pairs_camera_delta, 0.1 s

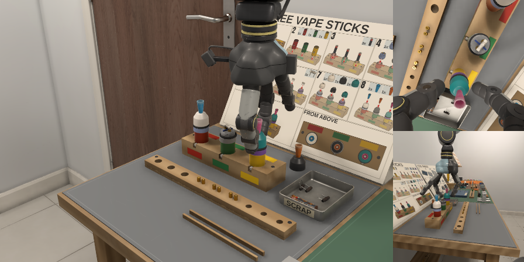R 112 4 816, 4 91 42, 41 -40 82, 42, tips 0 -34 176, 30 124 157, 0 32 178, -30 125 157. Camera 448, -3 -91 -42

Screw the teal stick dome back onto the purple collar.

position x=+0 y=+0 z=+0 rotation rx=-1.0 ry=-22.0 rz=-9.5 grip=-1 thumb thumb_x=+0 thumb_y=+1 thumb_z=+0 index index_x=+0 index_y=+0 index_z=+0 middle middle_x=+0 middle_y=-1 middle_z=+0 ring ring_x=+0 ring_y=-1 ring_z=+0
